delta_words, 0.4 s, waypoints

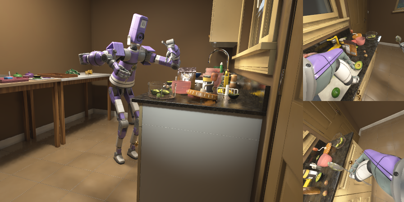R -160 91 1451, 91 39 10, -8 41 -91, 0, tips 15 40 124, 21 53 126, 5 54 125, -13 51 121. L 142 -12 1789, -36 91 -22, -50 1 86, 15, tips 15 -26 124, 15 -68 125, 6 -43 74, -10 -40 66. Base. Camera 1099, 1 19 98, 100 -4 0

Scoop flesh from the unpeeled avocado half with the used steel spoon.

R right 40 up 20 away 30 tipaway 9 ccw 1 tipright 15t500509497i499492497m499498499r500498499 L left 1 down 1 tipaway 0 close 1t500501500i501500500m500500500r500501499 B500500500
